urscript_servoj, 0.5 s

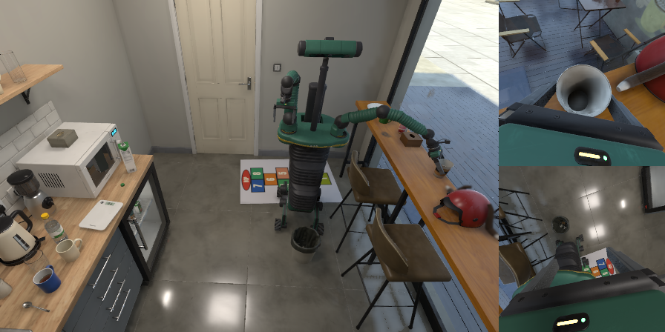R joints 5 -6 -4 84 0 101 -9, 378 -245 1306, 0 0 -100, 0 -100 0, 110. L joints 54 50 -16 64 26 29 -18, 417 838 1050, 32 56 -77, 87 -49 0, 110. Torso joints 660. Base. Camera 1955 -271 2176, -77 -10 -63, -13 99 0
servoj([0.0944, -0.0976, -0.0662, 1.4639, -0.0029, 1.7634, -0.1610]) # right
rq_move(0) # right
servoj([0.9452, 0.8646, -0.2755, 1.1103, 0.4503, 0.5099, -0.3076]) # left
rq_move(0) # left
set_torso([0.660])
set_base([0.000, 0.000, 0.0000])

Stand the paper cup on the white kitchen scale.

servoj([0.9584, 0.9164, -0.2818, 1.0167, 0.4489, 0.5485, -0.2936]) # left
